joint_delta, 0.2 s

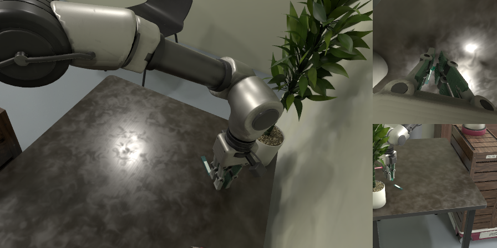R joints -39 71 41 0 68 91, 910 357 801, 1 0 -100, -78 -63 0, 11. Camera 863 -62 1353, -12 70 -70, 92 35 18

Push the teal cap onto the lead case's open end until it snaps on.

R500503500500498499499
